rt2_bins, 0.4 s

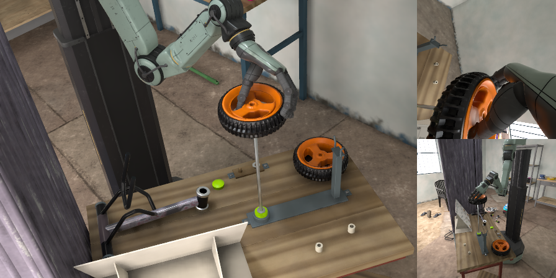R 596 189 1133, 40 -46 -79, 76 64 1, 105, tips 20 -5 149, 27 121 150, 6 116 150, -16 114 145. Base. Camera 1481 -362 1959, -69 30 -66, 49 86 -12

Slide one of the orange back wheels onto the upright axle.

0 128 128 123 124 126 128 55 128 128 128 128 128 128 128 128 128 128 128 128 128 128 128
